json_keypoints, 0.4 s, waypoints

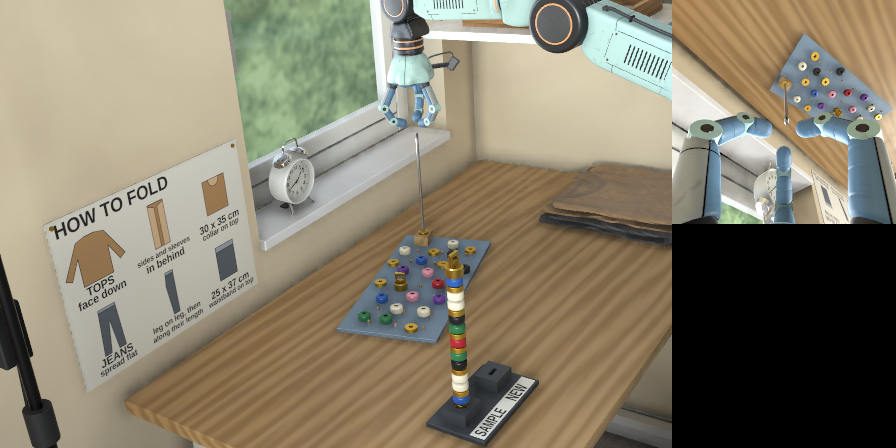R 669 -76 273, 0 0 -100, -29 96 0, 30, tips 0 -23 133, 20 11 133, -20 11 133. Base. Camera -259 1373 817, 57 -72 -40, -80 -59 -10
{"arm": {"points": [669.4, -76.7, 392.9, 676.7, -100.4, 272.8, 661.9, -52.4, 273.0], "thumb": [0.0, -23.1, 132.6], "index": [20.1, 11.4, 132.7], "middle": [-20.1, 11.4, 132.7]}, "base": [0.0, 0.0, 0.000]}

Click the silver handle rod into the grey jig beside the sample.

{"arm": {"points": [672.2, -77.8, 320.8, 679.1, -101.1, 200.7, 664.4, -53.3, 200.9], "thumb": [0.0, -22.9, 132.6], "index": [20.3, 11.0, 132.6], "middle": [-20.3, 11.0, 132.6]}, "base": [-0.1, 0.1, 0.000]}
